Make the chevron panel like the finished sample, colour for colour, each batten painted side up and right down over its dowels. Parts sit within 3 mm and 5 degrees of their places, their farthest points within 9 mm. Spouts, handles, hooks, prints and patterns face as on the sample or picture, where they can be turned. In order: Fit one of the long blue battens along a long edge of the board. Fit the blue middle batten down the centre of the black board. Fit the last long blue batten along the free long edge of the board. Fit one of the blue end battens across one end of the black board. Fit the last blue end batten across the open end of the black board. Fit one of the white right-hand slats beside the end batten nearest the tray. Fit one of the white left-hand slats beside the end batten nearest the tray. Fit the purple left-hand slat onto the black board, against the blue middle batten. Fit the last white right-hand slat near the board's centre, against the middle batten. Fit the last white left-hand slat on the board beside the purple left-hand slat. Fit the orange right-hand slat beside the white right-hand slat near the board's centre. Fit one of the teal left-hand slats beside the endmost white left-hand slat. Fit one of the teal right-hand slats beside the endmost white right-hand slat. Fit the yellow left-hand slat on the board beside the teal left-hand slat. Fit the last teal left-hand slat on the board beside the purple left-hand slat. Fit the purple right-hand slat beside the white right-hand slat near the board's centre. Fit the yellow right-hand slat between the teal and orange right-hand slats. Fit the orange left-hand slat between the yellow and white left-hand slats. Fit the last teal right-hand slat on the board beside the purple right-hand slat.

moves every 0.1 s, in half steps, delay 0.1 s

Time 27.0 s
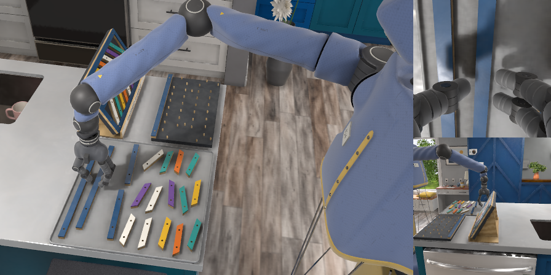C543 R423797513500600500599500486026t500475676i515524679m485523678e506671571

R502516496
hold
hold
R502500499
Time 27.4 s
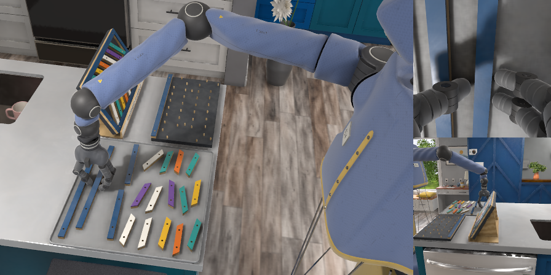C543 R423801513500600500599500486026t500475676i515524678m485523678e506673571

hold
Rt500503501i500495500m500496500
Rt500504500m500495500
Rt500505500i500494500m500495500
Rt500506500i500494500m500495500
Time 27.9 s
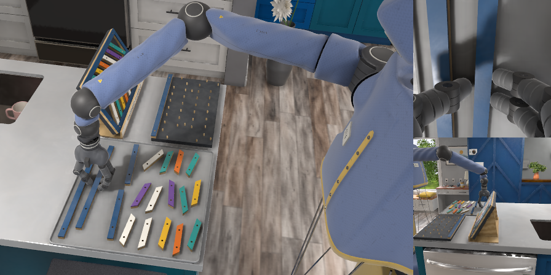C543 R423801513500600500599500486021t500477677i515520678m485520678e506673571

Ri500494500m500495500
Rt500501500i500497500m500495500
Rt500505498i500497498m500498499
Rt500511496i500494497m500495497
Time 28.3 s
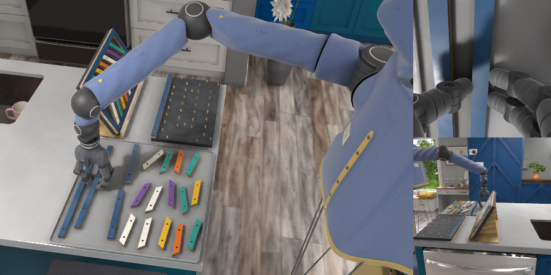C543 R423801513499600500599501486017t500477678i515516679m485516679e506673571

Rt500516494i500490496m500491496
Ri500490496
Rt500515494
hold
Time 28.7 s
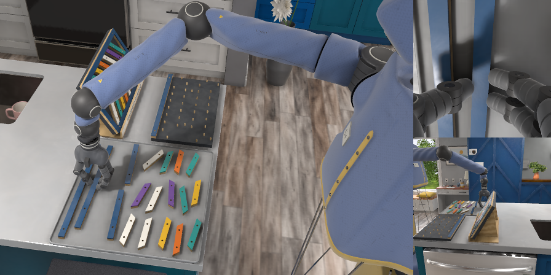C543 R423801513499600500599501486014t500479677i515516678m485516678e506673571

hold
R506488499m500490496
R508474498
R518456499
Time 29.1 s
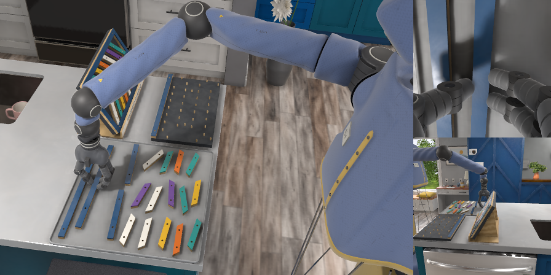C543 R423800513500600500599500486014t500479676i515516678m485516678e506673571

R535446501e511464519
R559448515e524466546
R581460532e537478569
R585474553e545488580
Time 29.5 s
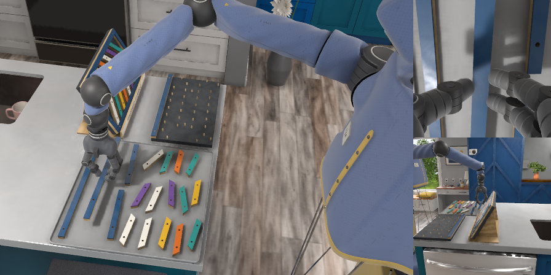C543 R433790516499600500599501486014t500479676i515516678m485516678e510665579

R583488565501498497500e550494580
R576494574e554496580
R571496577e559498579
R567496582e563496579
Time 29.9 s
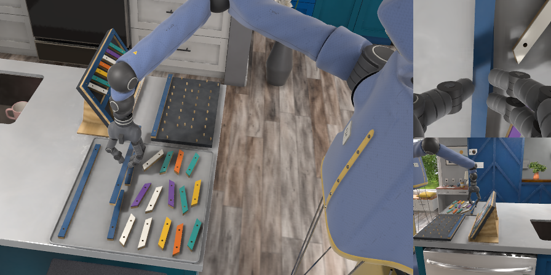C543 R450788531499600500599501487014t500479676i515516678m485516678e522662598

R566498584e566498575
R563496586e566502571
R559496588e568502567
R557498588e571502565
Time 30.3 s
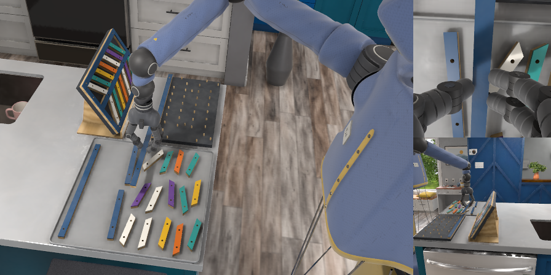C543 R464787551500600500599501487014t500479676i515516678m485516678e537661615

R556498590e575506563
R553494589e574504557
R552496592e577506555
R550496591e577506551
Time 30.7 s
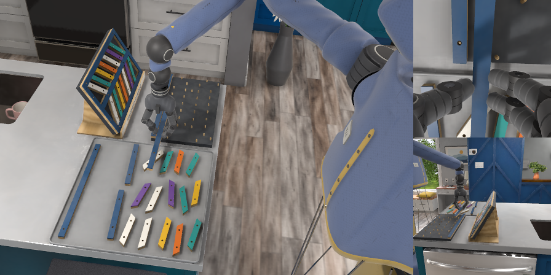C543 R476787571500600500599500487014t500479676i515516678m485516678e554661630

R551496593e580506549
R548496592500498500500e577508542
R548498592
R546496593
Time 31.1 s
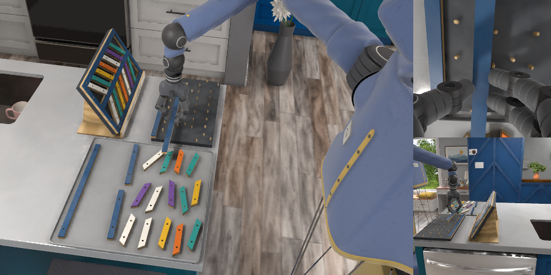C543 R487788593500600500599500488014t500479676i515516678m485516678e573662641

R543496593
R541500589e565510525
R538504579
R531506563
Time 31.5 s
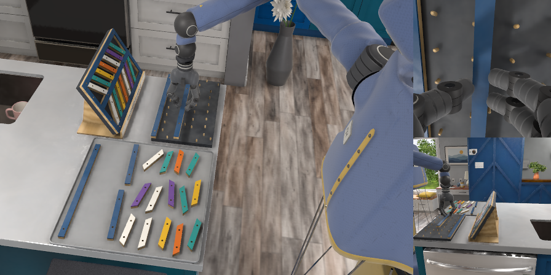C543 R496788614500600500599500488014t500479676i515516678m485516678e590665648

R523508549
R515510531
R507512512
R504506502
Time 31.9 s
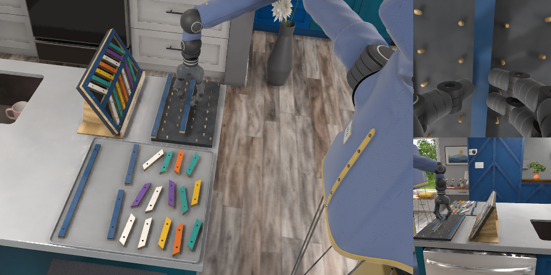C543 R501791624500600500599500488014t500479676i515516678m485516678e598667651

hold
hold
hold
R502502499500498500500
R500506500
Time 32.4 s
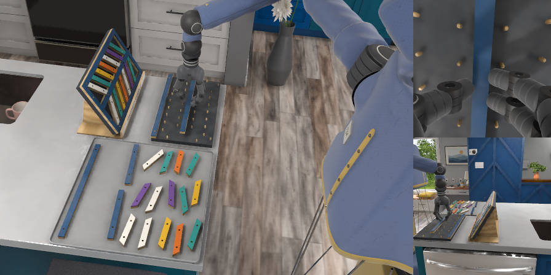C543 R501792624500600500599500488014t500479676i515516678m485516678e599668651

R500504500500498500500
R501498497
hold
hold
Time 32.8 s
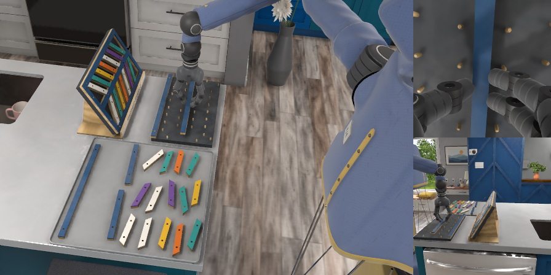C543 R500793624500600500599500490014t500479676i515516678m485516678e598668651

R503498498
R503500498501502502500
R503502498
R501502497
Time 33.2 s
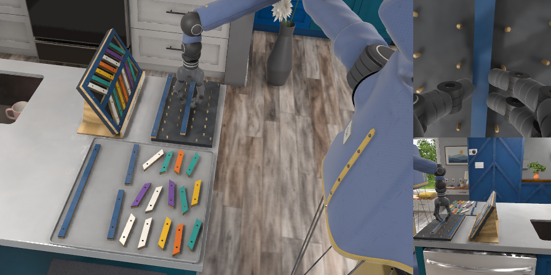C543 R501794624499600500599501489014t500479676i515516678m485516678e598668651

R501502497
R501504497
R502508496
R502508496
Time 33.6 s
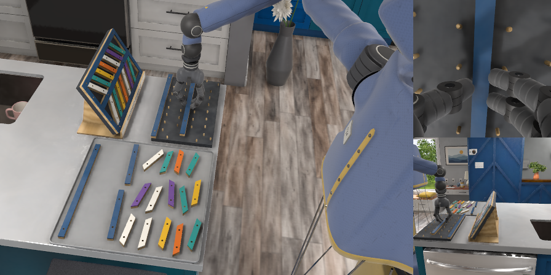C543 R501795624499600500599501489014t500480676i515516678m485516678e598669651

hold
R503498498
hold
hold
Rt500511496i500492497m500492497
